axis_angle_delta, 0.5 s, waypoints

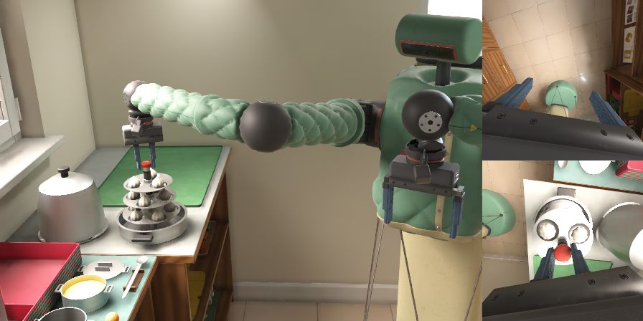R 488 -728 217, 1 0 -100, 72 -69 1, 30. L 686 133 323, 0 0 -100, 0 -100 0, 110. Base. Camera 1647 388 830, -77 -52 -36, -54 84 -5

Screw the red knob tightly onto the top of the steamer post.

right position: -0.1 -0.1 -0.1; rotation: 0.00 0.01 -1.00 59.8; gripper: 0.0
left position: 0.0 -0.1 0.0; rotation: 0.53 -0.78 0.32 0.1
base: 0.0 0.0 0.0
